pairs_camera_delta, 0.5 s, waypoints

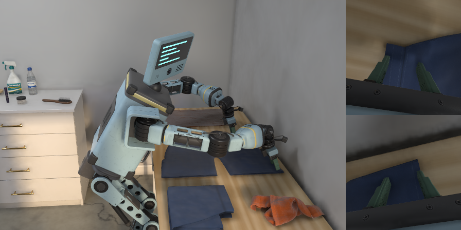R 534 259 1794, 37 85 37, 10 36 -93, 56. L 378 111 2149, 27 87 40, 10 39 -92, 56. Base. Camera 1772, 1 -92 -38

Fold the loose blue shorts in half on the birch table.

R: position x=+6 y=+10 z=+6 rotation rx=+0.0 ry=+0.1 rz=-0.1 | L: position x=+5 y=+12 z=+5
